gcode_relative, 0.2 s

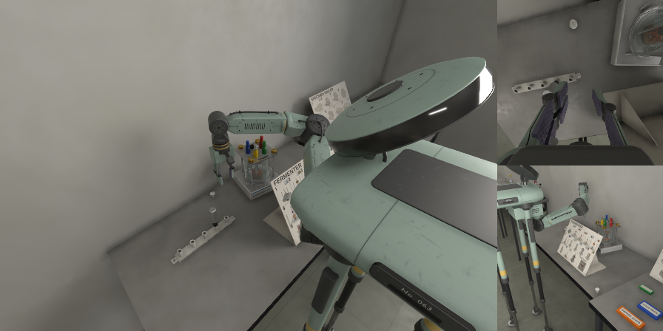R 650 43 240, 0 0 -100, -19 -98 0, 42. Base. Camera 19 437 862, 61 -50 -61, -66 -75 -4

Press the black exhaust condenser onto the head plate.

G91 G1 X-11.7 Y40.4 Z-18.9
